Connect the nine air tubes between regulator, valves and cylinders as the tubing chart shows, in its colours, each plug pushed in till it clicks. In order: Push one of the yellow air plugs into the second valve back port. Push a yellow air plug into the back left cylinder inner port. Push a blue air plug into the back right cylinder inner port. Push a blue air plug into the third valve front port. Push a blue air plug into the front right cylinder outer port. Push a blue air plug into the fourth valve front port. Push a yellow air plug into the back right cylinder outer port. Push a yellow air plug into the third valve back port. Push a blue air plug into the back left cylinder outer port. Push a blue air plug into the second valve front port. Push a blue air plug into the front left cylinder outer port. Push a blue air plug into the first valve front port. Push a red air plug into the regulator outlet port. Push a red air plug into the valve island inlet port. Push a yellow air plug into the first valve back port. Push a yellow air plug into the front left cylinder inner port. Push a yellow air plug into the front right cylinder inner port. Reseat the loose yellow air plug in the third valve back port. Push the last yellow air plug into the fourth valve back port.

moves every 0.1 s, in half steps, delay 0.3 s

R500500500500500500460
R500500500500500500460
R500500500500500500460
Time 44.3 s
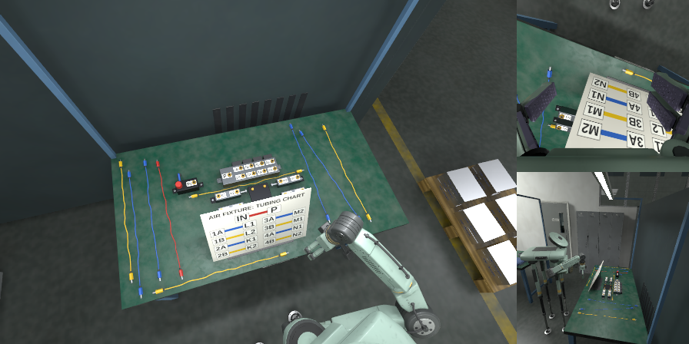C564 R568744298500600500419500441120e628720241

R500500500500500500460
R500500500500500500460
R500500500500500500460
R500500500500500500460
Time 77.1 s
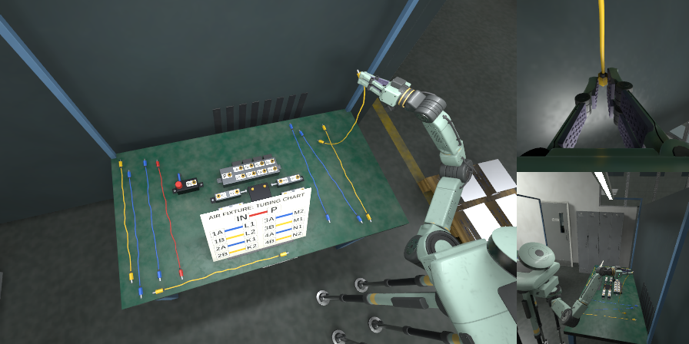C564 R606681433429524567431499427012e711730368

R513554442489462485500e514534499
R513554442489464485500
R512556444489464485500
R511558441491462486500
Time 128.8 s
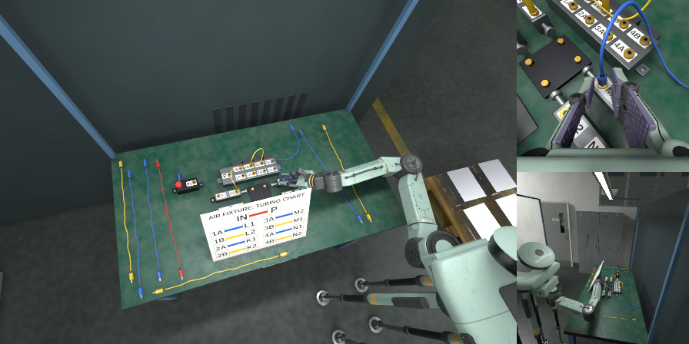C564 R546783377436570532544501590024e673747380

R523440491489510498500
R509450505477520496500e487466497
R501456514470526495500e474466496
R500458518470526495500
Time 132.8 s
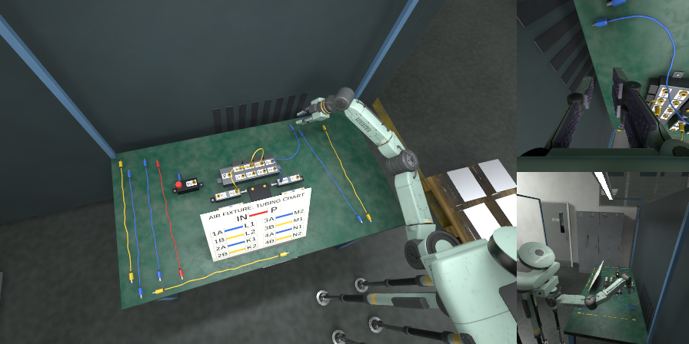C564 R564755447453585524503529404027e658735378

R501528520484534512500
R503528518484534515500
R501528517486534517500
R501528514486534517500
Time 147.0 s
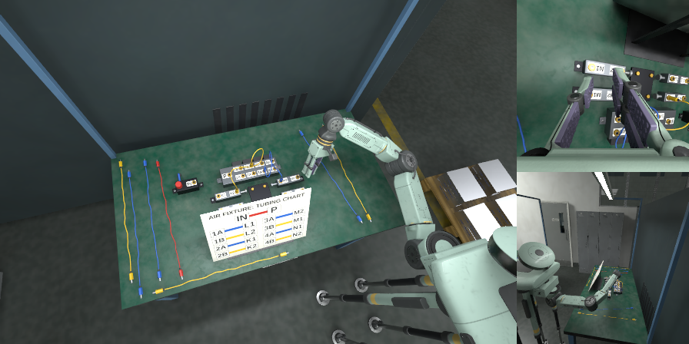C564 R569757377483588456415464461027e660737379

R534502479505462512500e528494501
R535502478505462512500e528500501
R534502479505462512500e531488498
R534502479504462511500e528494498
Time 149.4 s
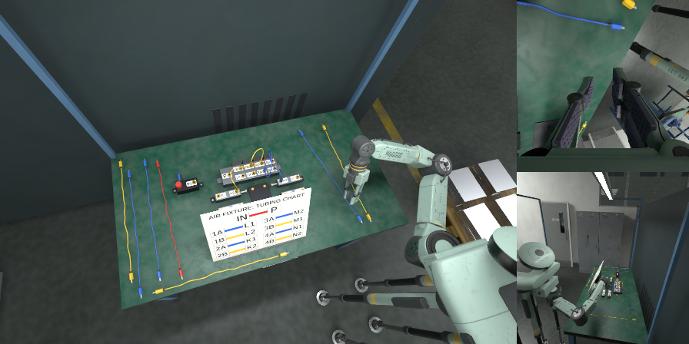C564 R613764350508585447565456438027e696736376

R531516482486462509500e511500496
R530516484488464508500e508494497
R529518485488464508500e505490497
R527518484486464507500e501492498
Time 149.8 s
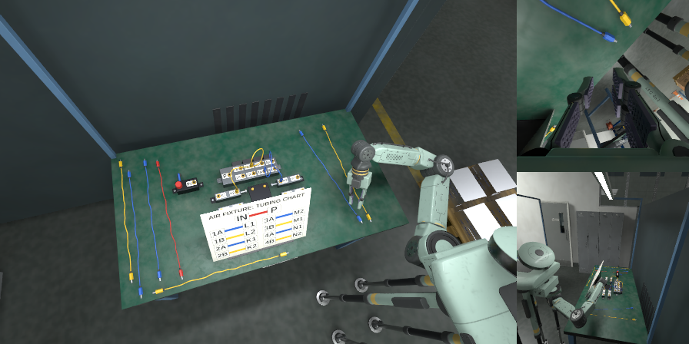C564 R620767346517581444582457462027e698737375

R526520485486464504500e496488499
R515512492492478503500e497486497
hold
R500500500500500500500
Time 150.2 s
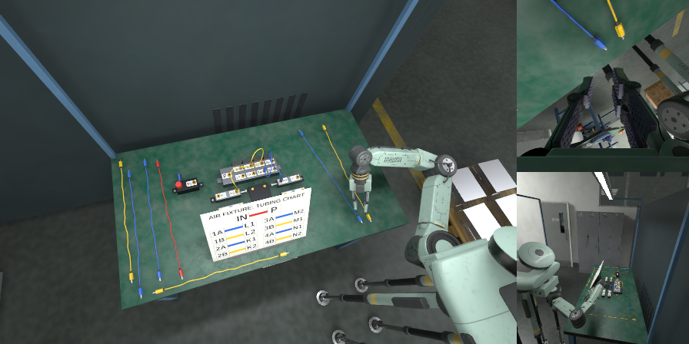C564 R626771342528577442590459489027e699735375

R500500500
R501502498498498499500
R510510495493484502500e496486499
R516520490489472504500e489486501
R519526487486466501500e482484503
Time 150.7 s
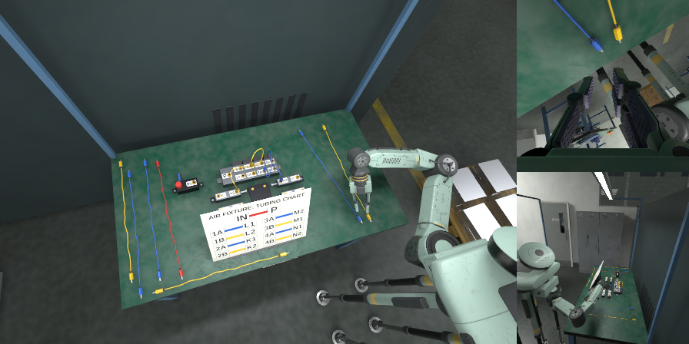C564 R627772342529576442591459492027e698734374

R518528489484462500500e476490506
R515530492484462500500e466484505
R512530492486464501500e465494507
R507526495490470499500e466488505
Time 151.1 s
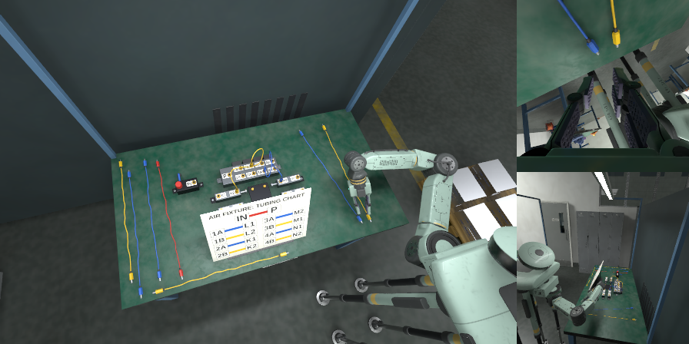C564 R630776340540572443591461514027e695731375

R503520497491478498500e468486504
Re482484500
R500504500
hold
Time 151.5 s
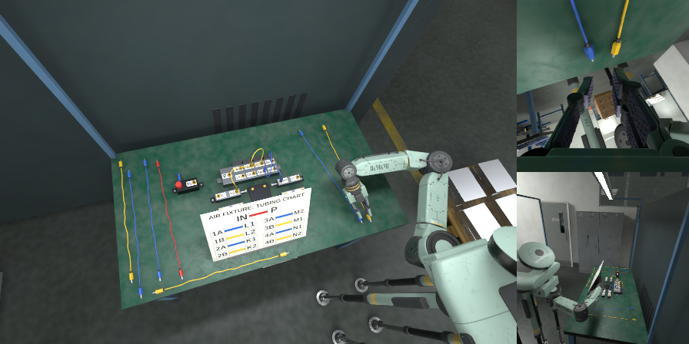C564 R632781339552567447585463537027e689730376

R500500500
hold
hold
hold
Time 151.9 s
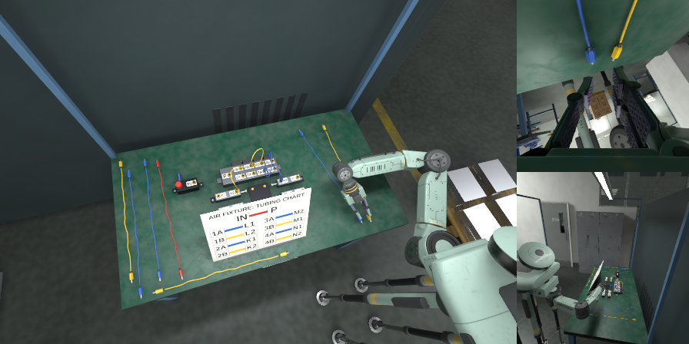C564 R632783339555565448583463541027e687728376

R501498498
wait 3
R497528500502498501500
R494552500503496500500e486526509
R497554500e485524508
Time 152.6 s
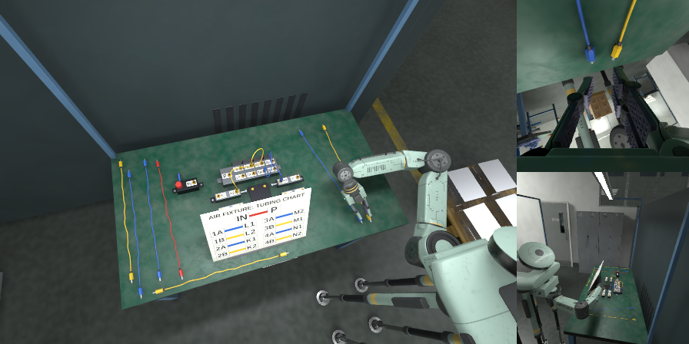C564 R632783338555565448583463541027e687728376

R499536502
R500524500
R500516500
R500510500
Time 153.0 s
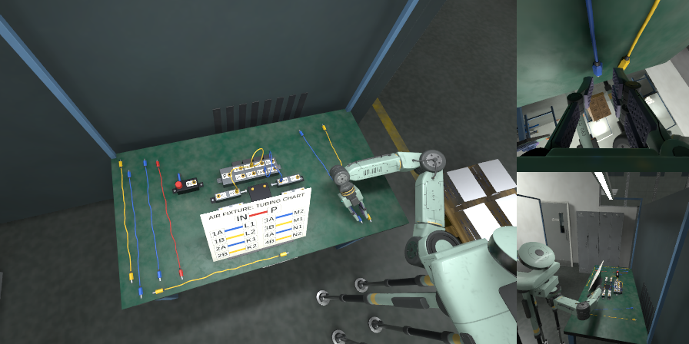C564 R631790339556566450582462543027e685732377

R502508501502500501473
hold
hold
hold
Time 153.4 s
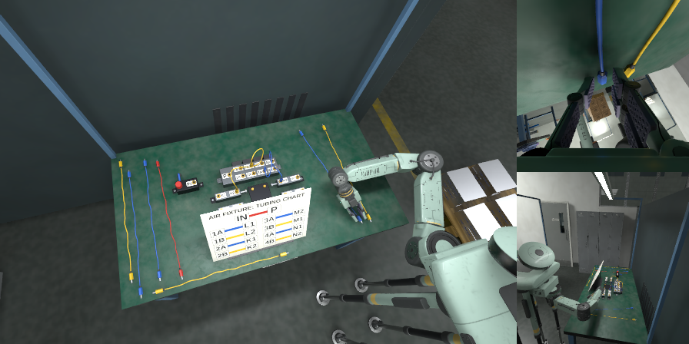C564 R631793338556566449582463543026e685734378

R501504498501500498500
hold
hold
hold
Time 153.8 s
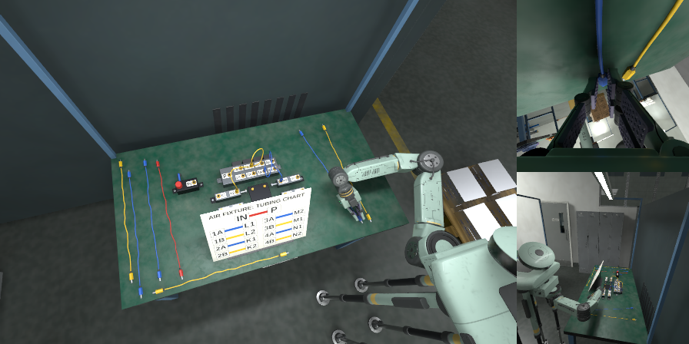C564 R631794339555566449583463543013e685734378

hold
hold
R502492501
R502480501
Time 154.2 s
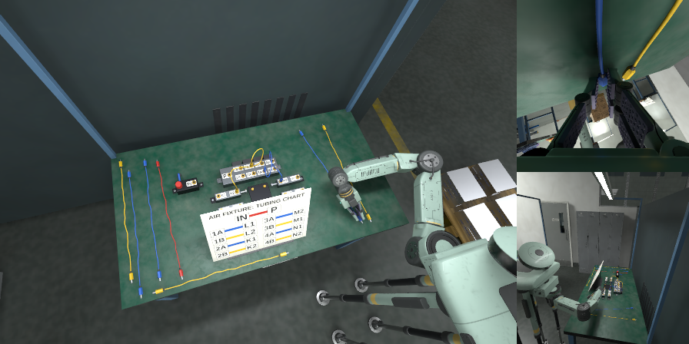C564 R631794339556566450582462543012e685734378

R501460498e504470493
R500444500
R500424500
R497414500500498500500e505452485
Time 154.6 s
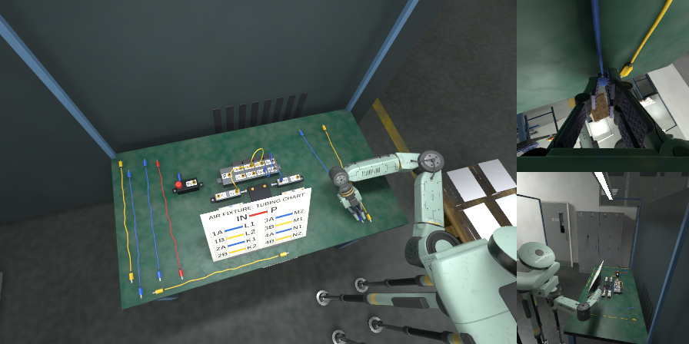C564 R631791339556566450582463542012e685733378

R488430495506490508500
R478458492514480517500
R473474492517474523500
R470480498517474523500
